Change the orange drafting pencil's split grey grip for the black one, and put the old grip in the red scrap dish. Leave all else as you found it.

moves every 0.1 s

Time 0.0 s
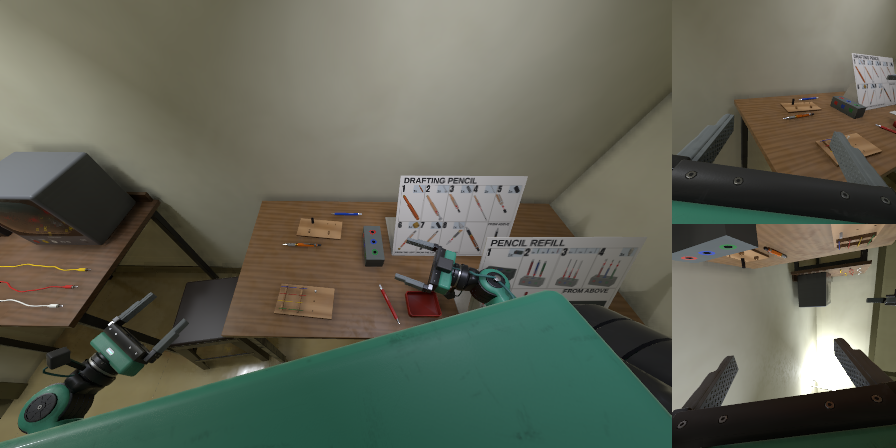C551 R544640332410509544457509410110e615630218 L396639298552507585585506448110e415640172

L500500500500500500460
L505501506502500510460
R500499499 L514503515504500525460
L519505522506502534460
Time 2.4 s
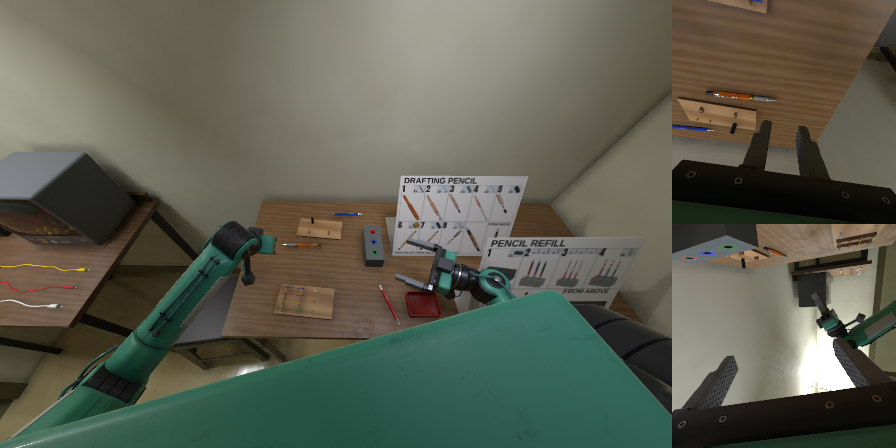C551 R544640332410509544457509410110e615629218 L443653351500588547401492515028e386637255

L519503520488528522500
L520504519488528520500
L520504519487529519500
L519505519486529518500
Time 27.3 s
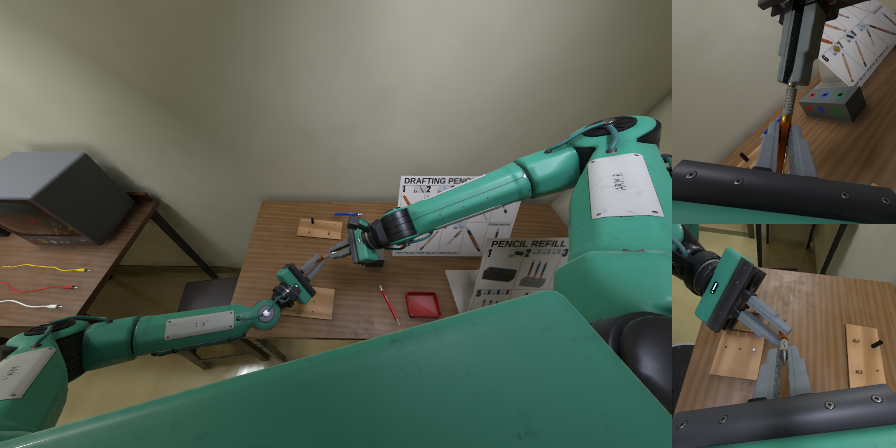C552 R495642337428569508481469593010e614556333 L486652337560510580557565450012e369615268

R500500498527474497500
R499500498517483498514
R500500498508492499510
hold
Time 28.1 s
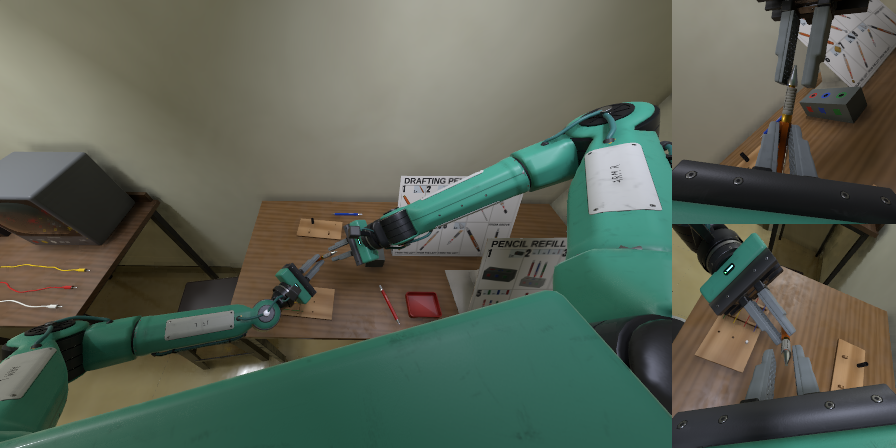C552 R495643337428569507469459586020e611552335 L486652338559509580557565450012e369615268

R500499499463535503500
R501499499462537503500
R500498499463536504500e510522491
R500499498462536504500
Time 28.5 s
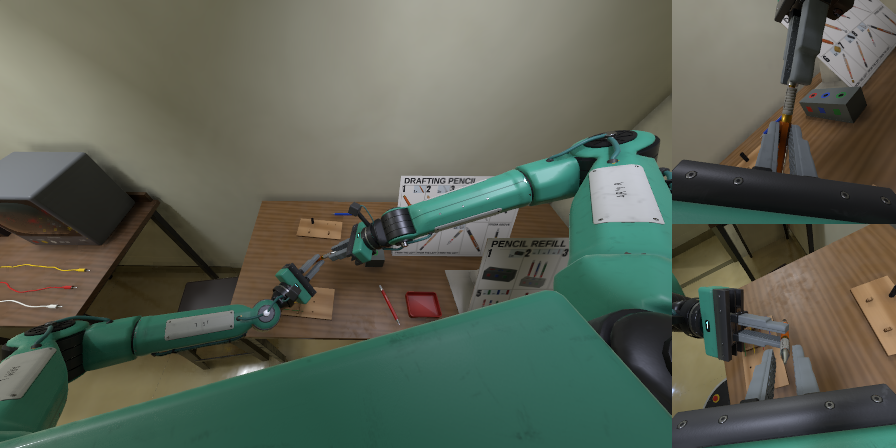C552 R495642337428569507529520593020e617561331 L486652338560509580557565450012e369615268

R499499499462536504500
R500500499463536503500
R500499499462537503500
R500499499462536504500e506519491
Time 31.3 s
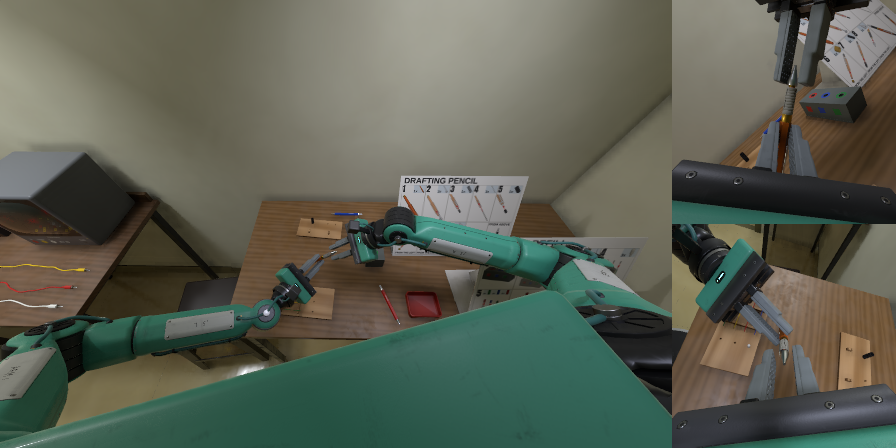C552 R495642337428569508484473595020e623609304 L486651338560510580557565450012e369615268

R499499499472526503500
R499500499483516501500
R500499499492508500500
hold
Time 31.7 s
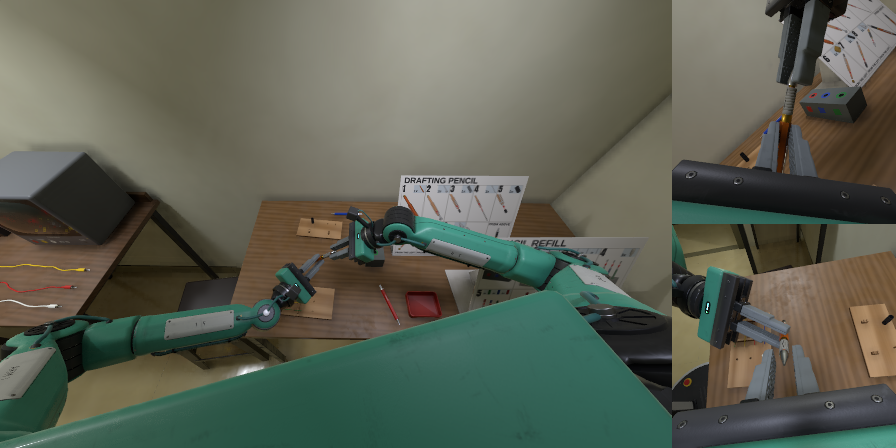C552 R495642337428569507506495600020e622612302 L486651338560509580557565450012e369615268

hold
R500500499500500500480
hold
hold
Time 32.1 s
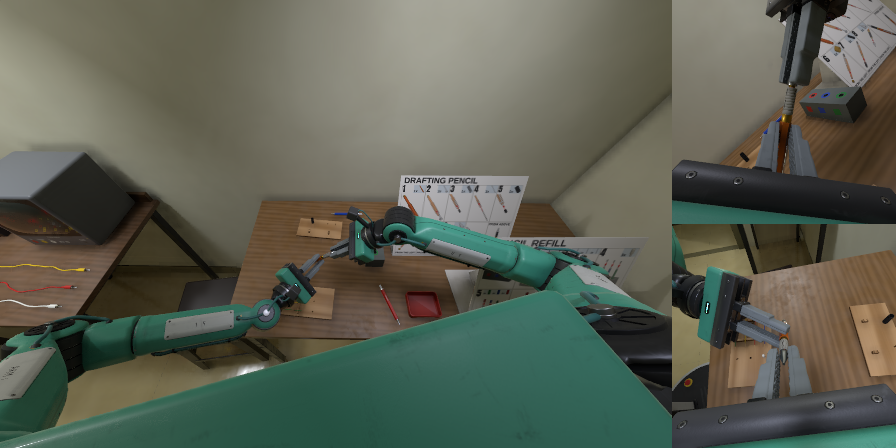C552 R495642337428569507506496600010e622612302 L486651338560509580557565450012e369615268

hold
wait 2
R500499499516485499500
R500499499533469497500
R500499498538464496500e503484511
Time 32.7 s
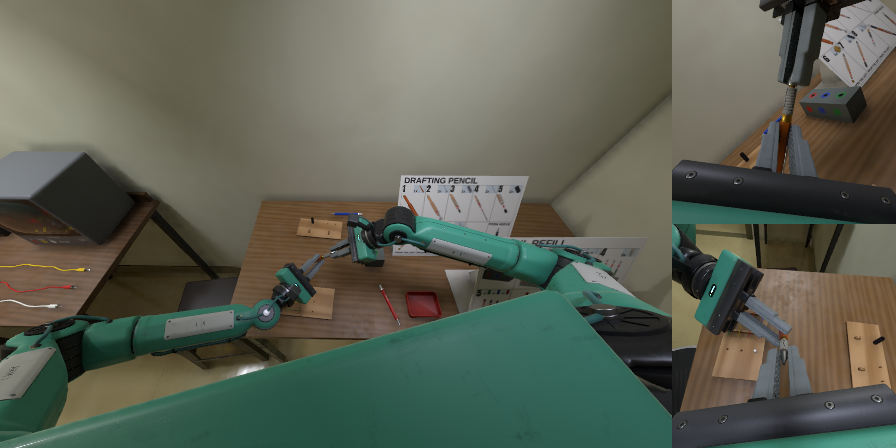C552 R495642337428569507490479597010e623610304 L486651338560510580557565450012e369615268

R499499498538464496500
R499499498538464497500
R500499498539463497500
R500499498538463496500e502485511
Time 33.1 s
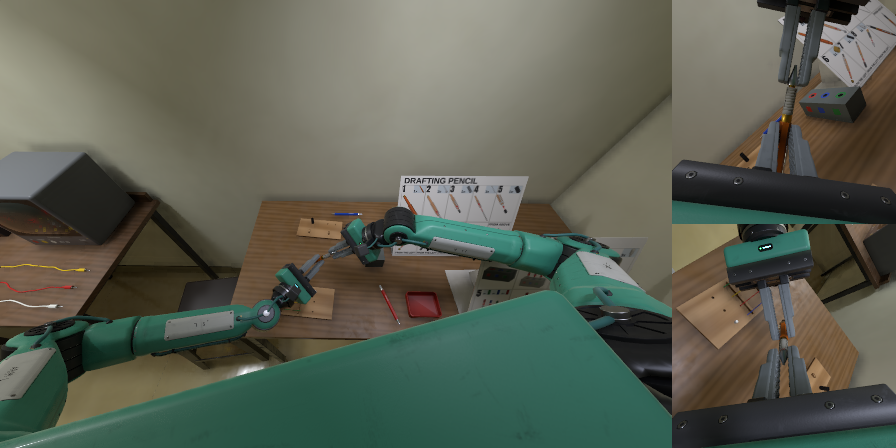C552 R495642337428569508440432543010e624604307 L486652338560509580557565450012e369615268

R500499498538464496500
R500499499538464496500
R500499498538464496500
R500499498538463496500e500485510
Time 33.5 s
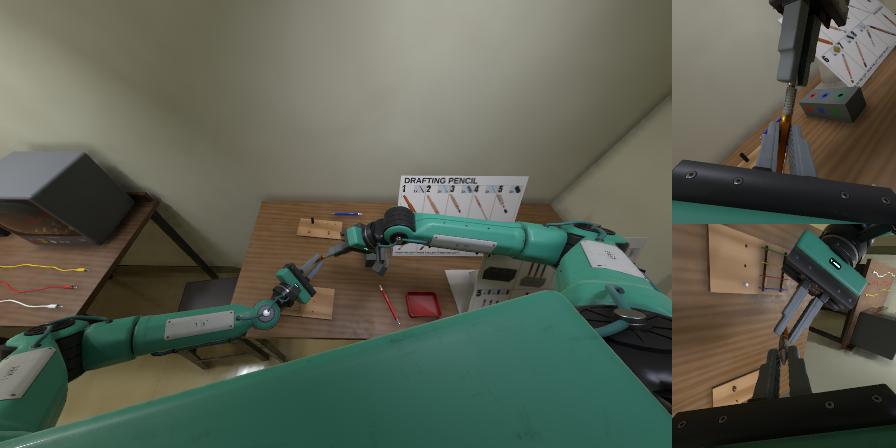C552 R495642337428569508433435465010e625598311 L486651338560509580557565450012e369615268

R500500498538463497500
R500500499538463497500
R500500498538464496500
R500499498539464496500e499486509
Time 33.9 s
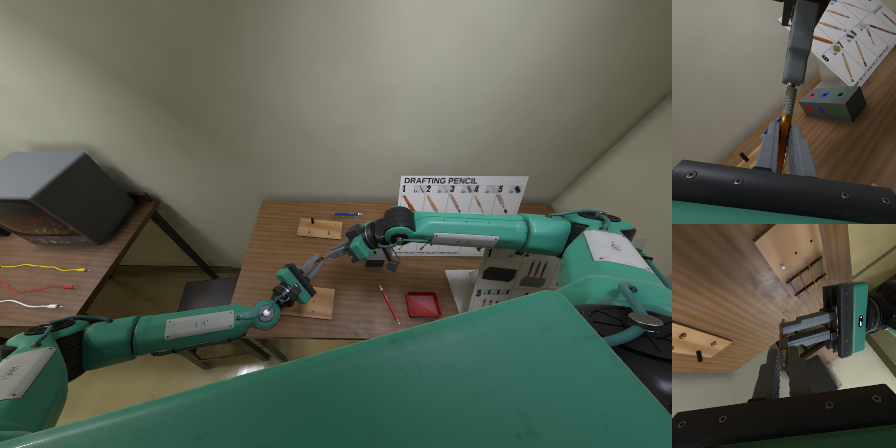C552 R495642337428569507467476409010e625592315 L486652338560510580557565450012e369615268

R500499498538464496500
R500500499538463496500
R500500499538463496500
R500499498538464496500e498485509
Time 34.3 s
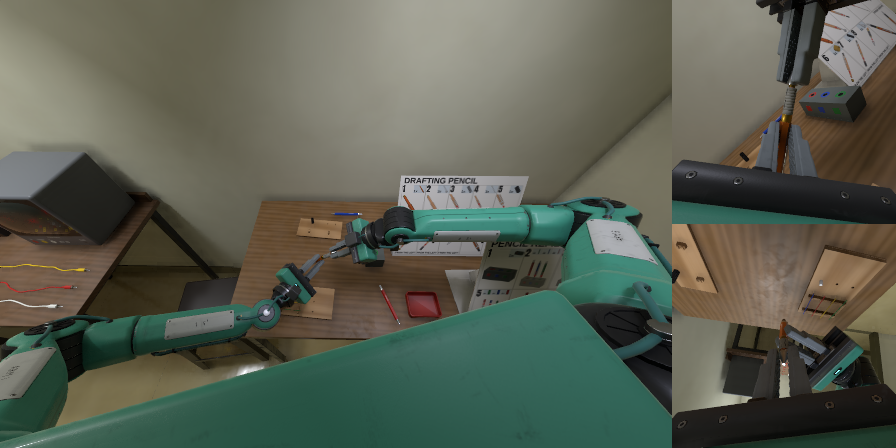C552 R495642337428569507522532408010e625586318 L486652338560510580557565450012e369615268

R500499498538464496500
R500500498538464496500
R500500499538464496500
R500499499538463496500e495481511
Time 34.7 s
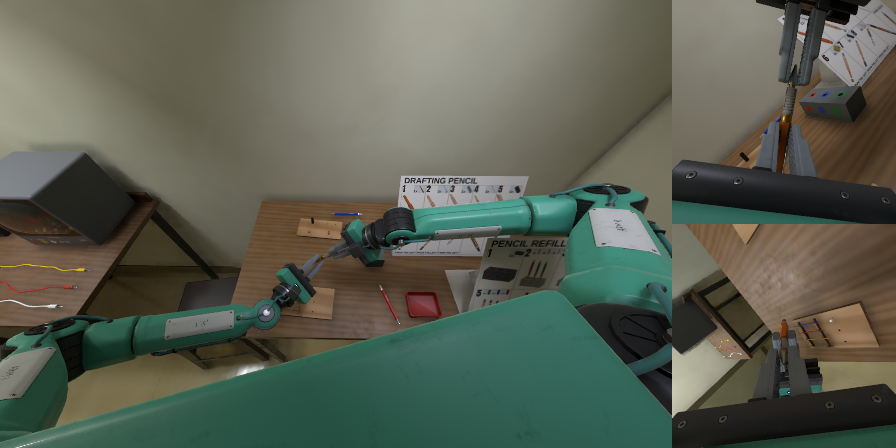C552 R495642337428569508559567454010e624580321 L486652338560510580557565450012e369615268

R500499499538463496500
R500499498538464496500
R500500498538464496500
R500499498538463496500e491478512
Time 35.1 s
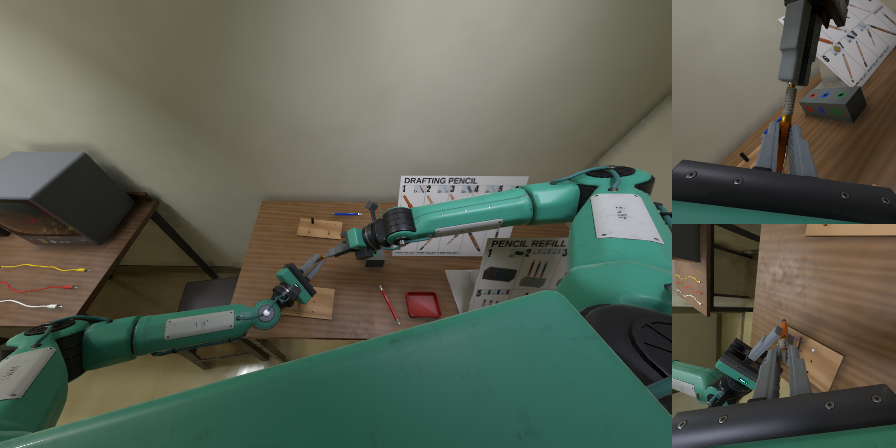C552 R495642337428569508565564541010e622573325 L486652338560510580557565450012e369615268

R500499499538463496500
R499499499539464496500e489475513
R499500498538464496500
R500499498538464496500
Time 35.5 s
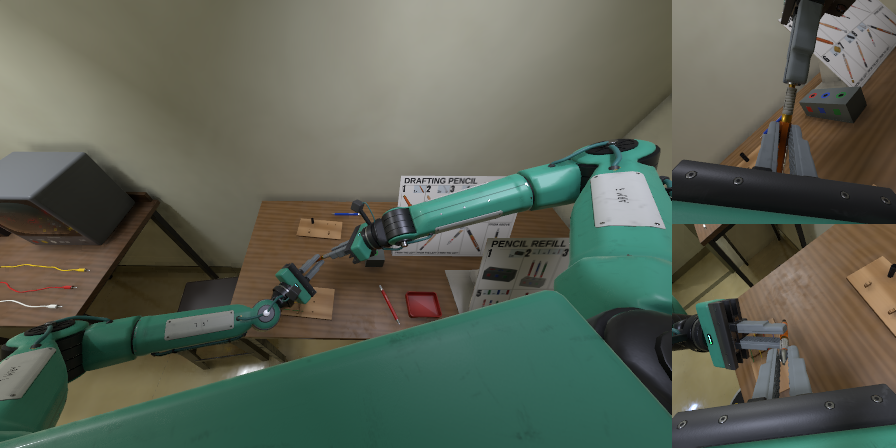C552 R495642337428569508535526590010e618562330 L486652338560509580557565450012e369615268

R500499498538464496500
R500500498538463496500
R499500498536465496500
R499499498527474497500
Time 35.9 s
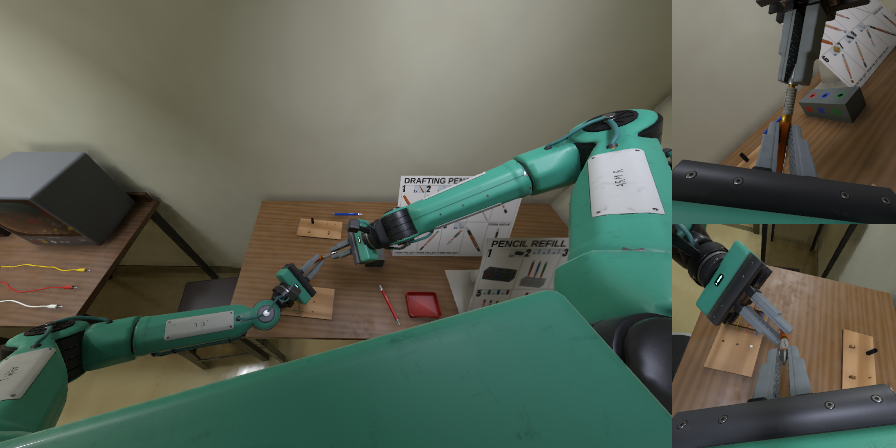C552 R495642337428569508475464590010e612553334 L486652337560509580557565450012e369615268

R500499498517484498500
R502498498508492499500
R504496497
R506493497
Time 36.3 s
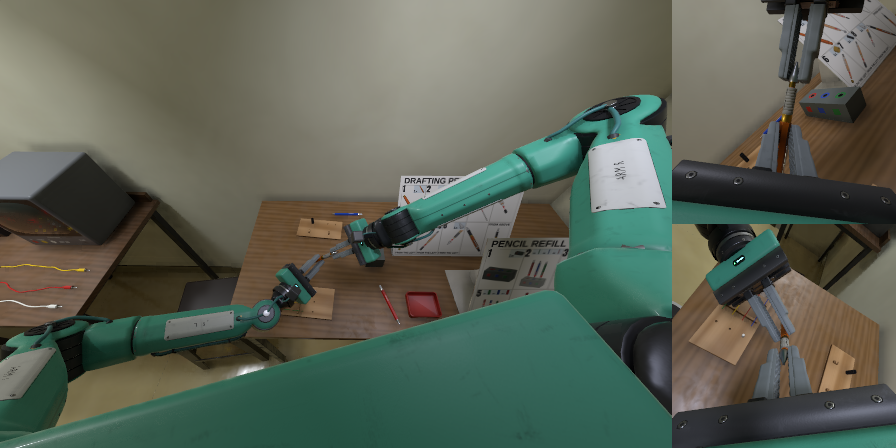C552 R496641337428569507461451578010e611549335 L486652338560509580557565450012e369615268

R508491498
R506493499
hold
hold
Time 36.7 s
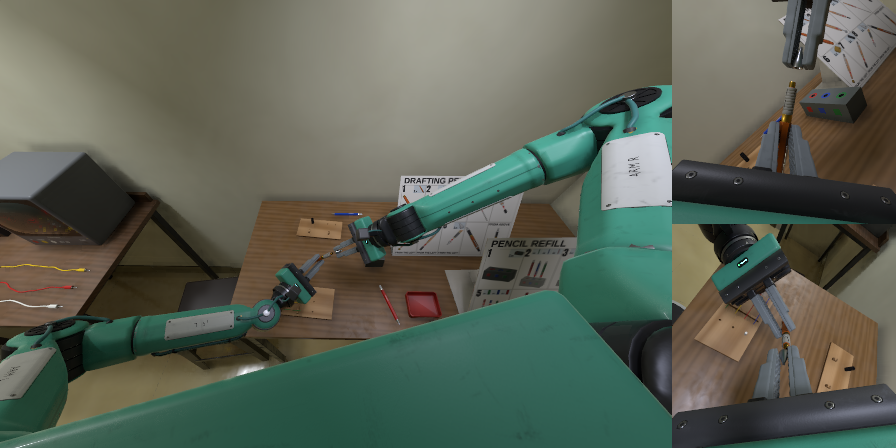C552 R499639337428569507461451578010e613545334 L485652338559509580557565450012e369615268

hold
R510495495496504496500
R520493490491508491500
R521499486490511489500
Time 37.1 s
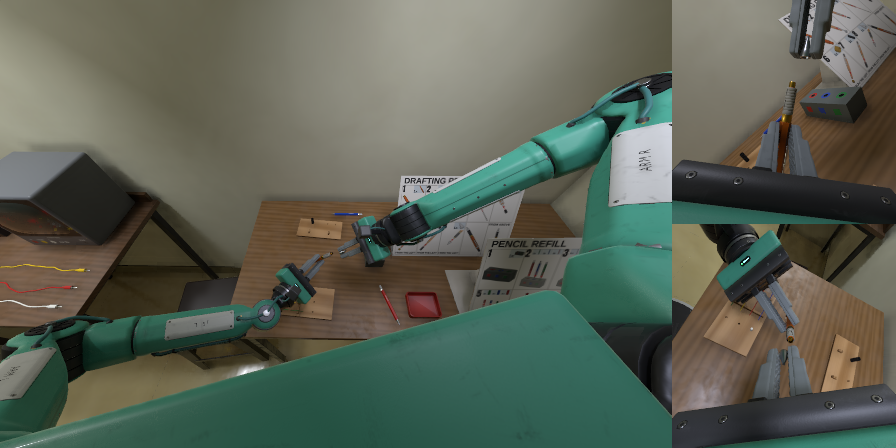C552 R503638335433574507463459583010e612538332 L486652338560509580557565450012e369615268

R518507482490511488500
R515514480490511488500e492500505
R512518480491511489500e492510507
R510520480492512489500e488513510
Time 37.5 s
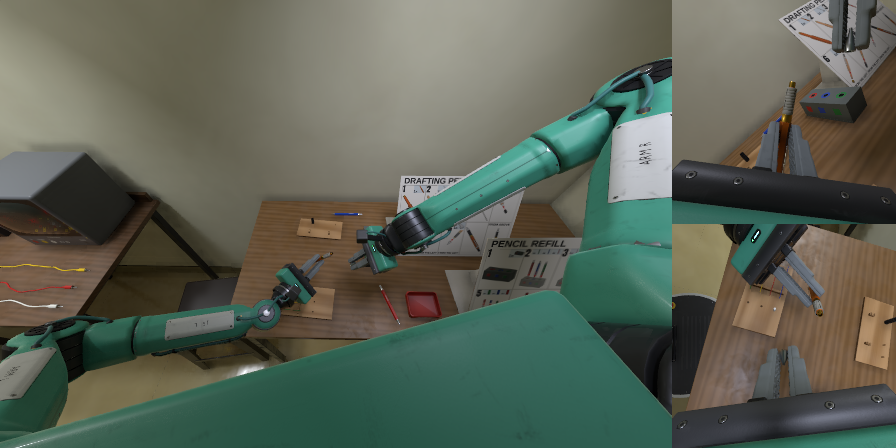C552 R510643327448585505473477594010e610537334 L486652338560509580557565450012e369615268

R508521481492512489500e487516511
R506521482493512489500e484518512
R506521483493513489500e482519512
R506522483494513488500e485526511
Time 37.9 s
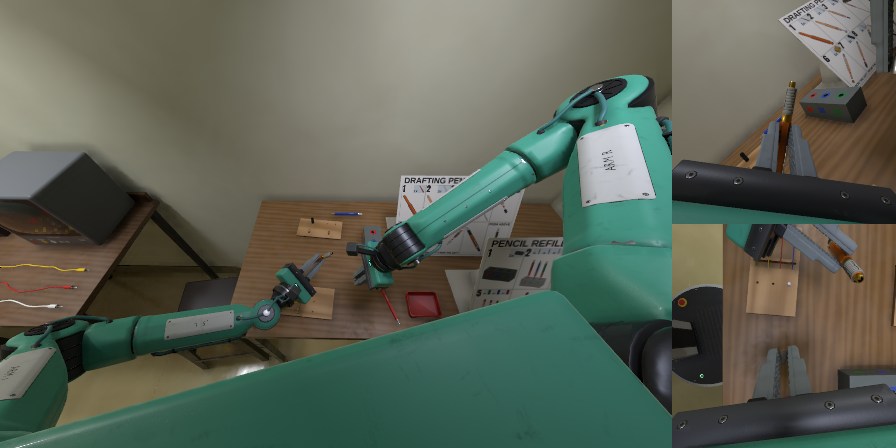C552 R513653319463593504489492599010e604545339 L486651338559509580557565450012e369615268

R506522484495513488500e490533508
R506523485496513489500e490535506 Le500500501
R506524486496513489500e489535505
R505524488496514489500e485532505
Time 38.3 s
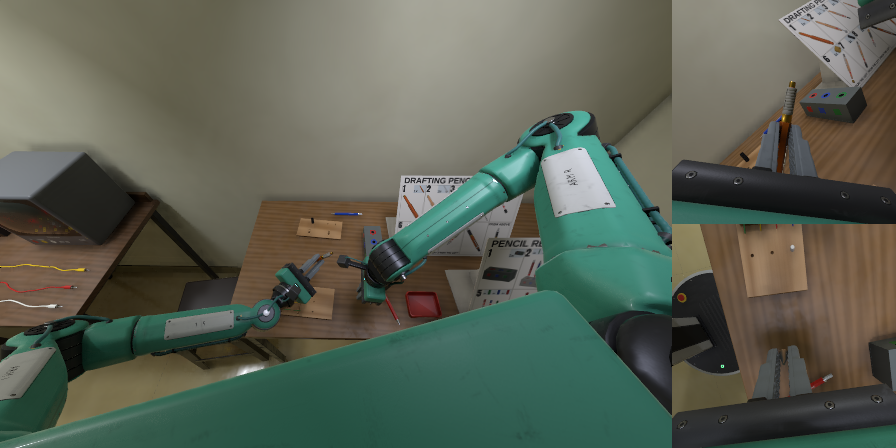C552 R515663313481598502508499600010e599560342 L486651338559509580557565450012e369615268

R505525489497514489500e484531504
R504525492498514488500e485534502
R504526495498513489500
R503527497499508494500
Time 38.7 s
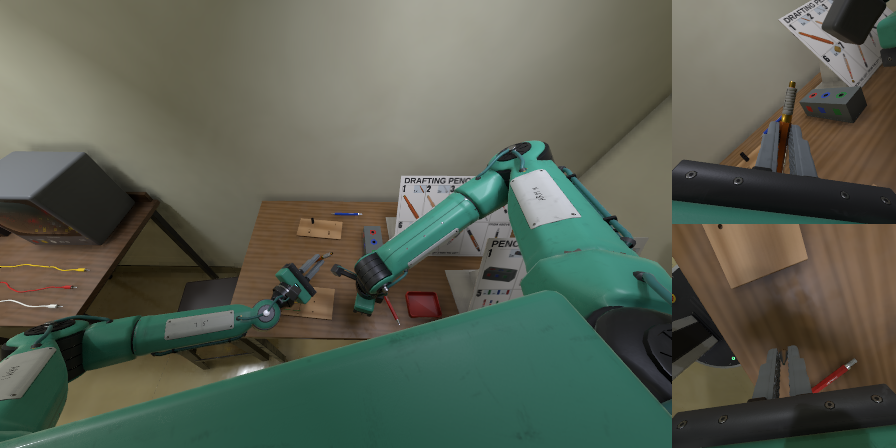C552 R517674310498600500529500596010e592574343 L486651338560509580557565450012e369615268

R501527498
R500521499
R500515499500500500500
R500511499
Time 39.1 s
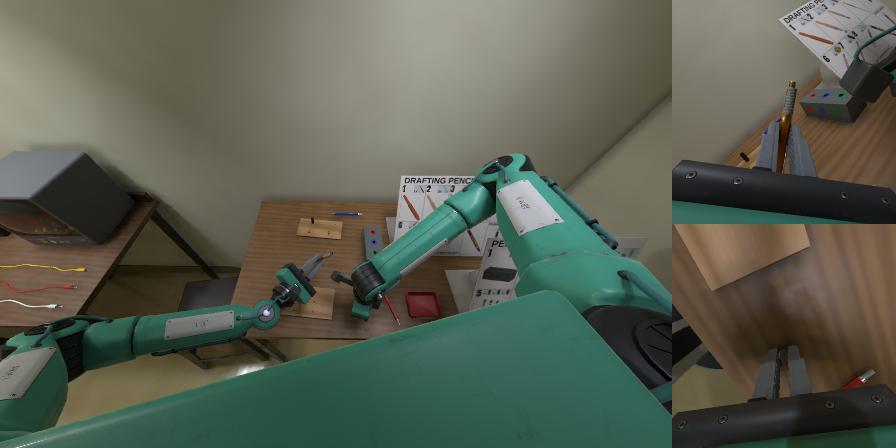C552 R518684309500600500531500595010e590581342 L486651338560509580557565450012e369615268

R500508500
hold
R500502499
hold
hold
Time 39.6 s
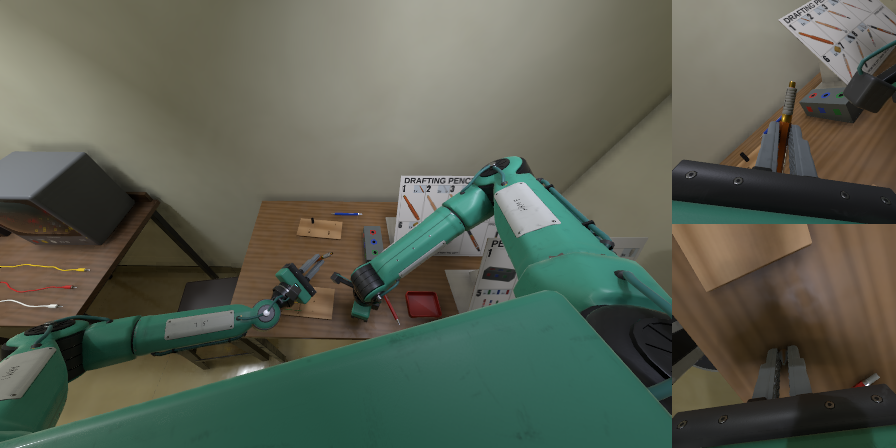C552 R518686310500600500531500595010e589582342 L486652338560509580557565450012e369615268

R500501499
R500500499500500500516
hold
hold
hold
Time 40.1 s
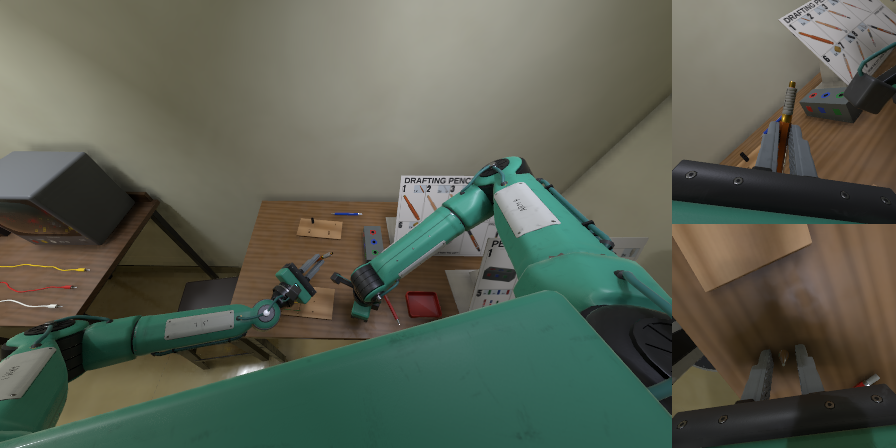C552 R518686310500600500531500595026e589582342 L486651338560509580557565450012e369615268

R500496499
R499484499501500502500
R499470500501501504500
R498466503502503509500
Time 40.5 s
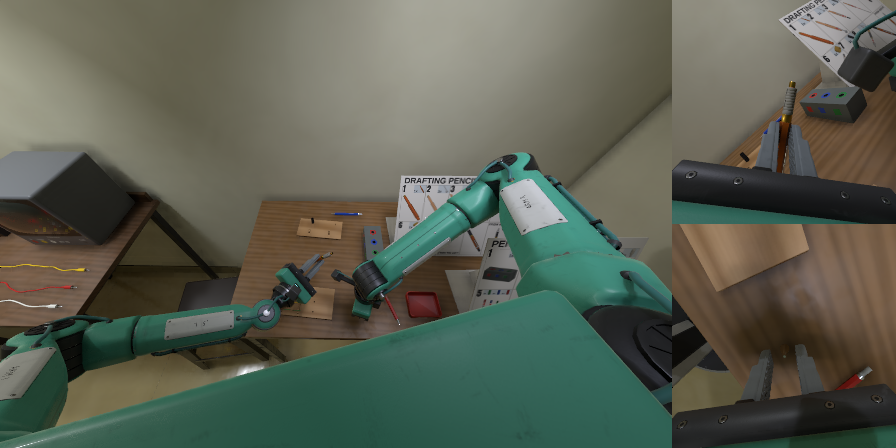C552 R517679310497600501532500595026e592578342 L486651338560509580557565450012e369615268

R496468505504504514500
R495470508504505517500
R495470510503505518500
R494470512503505518500
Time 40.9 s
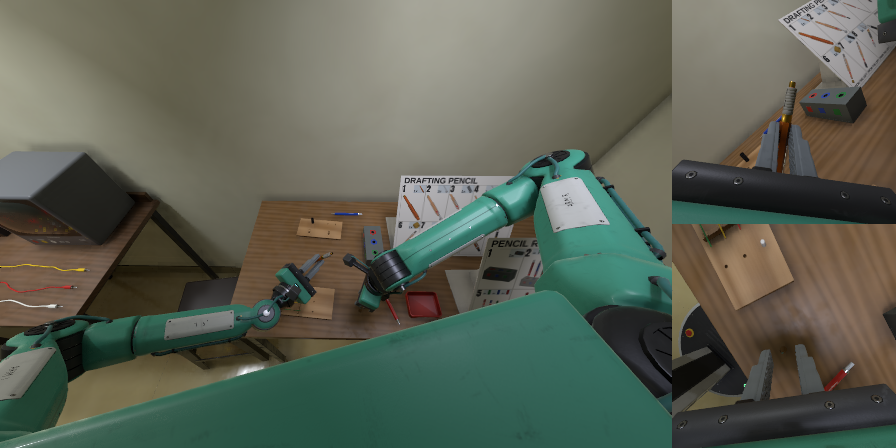C552 R515666313474596507538504592026e609573335 L486651338560509580557565450012e369615268

R493470513503505518500e539494474
R494471514503504517500e538500470
R494472515503504517500e534500471
R494472516503505518500e527495475
